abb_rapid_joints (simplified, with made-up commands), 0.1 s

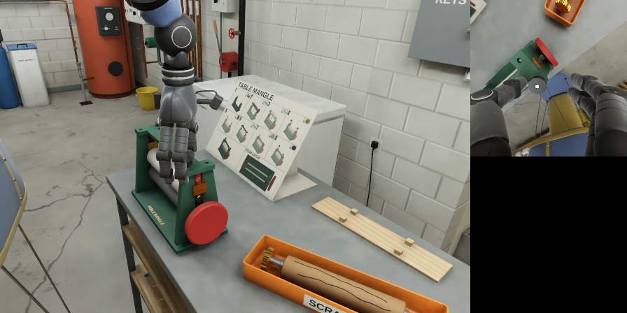R joints 134 33 -114 131 -67 29 -57, 546 -107 240, 0 0 -100, -44 -90 0, 79, tips 0 -52 176, 15 50 178, -15 50 178. Torso joints 640. Camera 447 -744 581, 29 84 -45, 95 -31 2
MoveAbsJ [134.4,32.7,-113.9,131.5,-66.9,28.6,-56.9], v10, fine, tool0;
g_MoveTo 79.5;
Set_thumb [0.0,-52.1,176.4];
Set_index [15.2,49.8,178.3];
Set_middle [-15.2,49.9,178.1];
Set_torso [640.2];

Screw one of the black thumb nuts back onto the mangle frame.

MoveAbsJ [134.2,32.3,-113.9,131.3,-66.7,28.6,-62.3], v20, fine, tool0;
g_MoveTo 68.6;
Set_thumb [0.0,-44.1,170.4];
Set_index [15.2,41.8,170.3];
Set_middle [-15.2,41.9,170.1];
